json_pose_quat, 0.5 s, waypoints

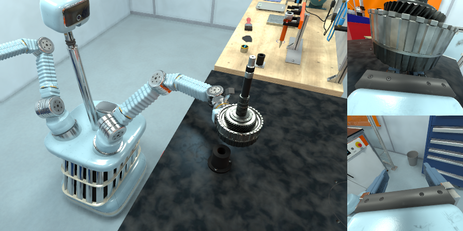R 331 -264 923, 77 51 -38, 56 -83 2, 94. L 162 822 979, 83 55 5, 55 -83 -1, 25. Camera 785 865 1603, -68 -30 -67, -39 92 -1
{"right": {"position": [0.331, -0.264, 0.923], "rotation": [0.155, -0.793, -0.250, -0.533], "gripper": 0.094}, "left": {"position": [0.162, 0.822, 0.979], "rotation": [0.213, -0.662, -0.193, -0.693], "gripper": 0.025}}

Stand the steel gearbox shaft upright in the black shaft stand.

{"right": {"position": [0.331, -0.265, 0.922], "rotation": [0.156, -0.793, -0.250, -0.533]}, "left": {"position": [0.197, 0.788, 0.982], "rotation": [0.174, -0.665, -0.156, -0.709], "gripper": 0.000}}
